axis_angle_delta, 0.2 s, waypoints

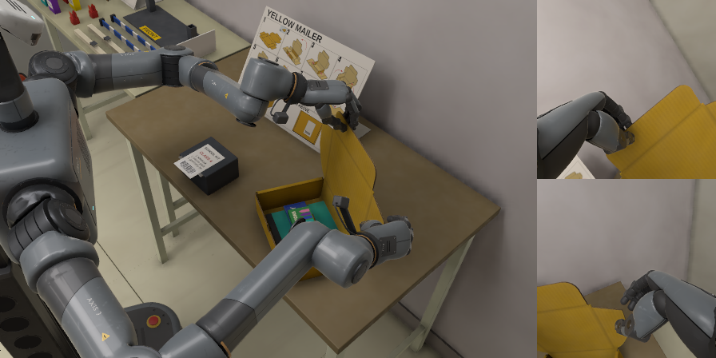R 669 -271 1053, 21 73 -64, 96 -27 1, 27, tips 17 25 124, 25 69 125, 6 68 125, -15 69 121. L 681 -46 1124, 43 -8 -90, -89 12 -44, 0, tips 17 -40 123, 24 -57 124, 6 -55 124, -13 -53 121. Base. Camera 278 -810 1833, 20 67 -72, 96 -29 0

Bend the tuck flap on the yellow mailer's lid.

right position: -0.1 0.0 0.0; rotation: -0.39 0.02 0.92 0.6; gripper: 2.7; thumb: 0.0 -0.1 0.0; index: 0.0 0.0 0.0; middle: 0.0 0.0 0.0; ring: 0.0 0.0 0.0
left position: -1.0 0.1 -0.9; rotation: -0.28 -0.96 -0.09 16.0; gripper: 0.1; thumb: 0.1 -1.1 -0.4; index: -0.1 0.7 -0.3; middle: 0.0 0.3 -0.1; ring: 0.0 0.2 -0.1
base: 0.0 0.0 0.0
